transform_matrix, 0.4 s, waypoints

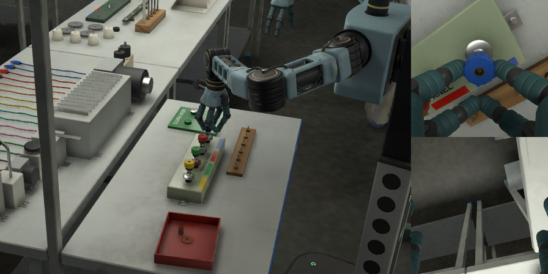R 426 -205 284, 0 0 -100, 0 100 0, 112, tips 19 -66 131, 19 66 131, -19 66 131, -19 -66 131. L 418 293 100, 0 0 -100, -31 -95 0, 21, tips 19 18 130, 19 -19 131, -19 -5 127, -19 6 127. Base. Camera -331 1830 981, 40 -79 -47, -88 -48 6
right matrix: -1.000 0.000 -0.002 0.426 0.000 1.000 0.000 -0.205 0.002 0.000 -1.000 0.284; gripper: 0.112; thumb: 0.019 -0.066 0.131; index: 0.019 0.066 0.131; middle: -0.019 0.066 0.131; ring: -0.019 -0.066 0.131
left matrix: 0.950 -0.313 0.002 0.418 -0.313 -0.950 -0.001 0.293 0.002 0.001 -1.000 0.100; gripper: 0.021; thumb: 0.019 0.018 0.130; index: 0.019 -0.019 0.131; middle: -0.019 -0.005 0.127; ring: -0.019 0.006 0.127
base: 0.000 0.000 0.000

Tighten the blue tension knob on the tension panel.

right matrix: -1.000 0.000 -0.001 0.426 0.000 1.000 0.000 -0.205 0.001 0.000 -1.000 0.285
left matrix: 0.930 -0.369 -0.002 0.418 -0.369 -0.930 0.000 0.295 -0.002 0.001 -1.000 0.101; gripper: 0.006; thumb: 0.018 0.004 0.125; index: 0.019 0.004 0.122; middle: -0.019 0.005 0.122; ring: -0.019 -0.004 0.122
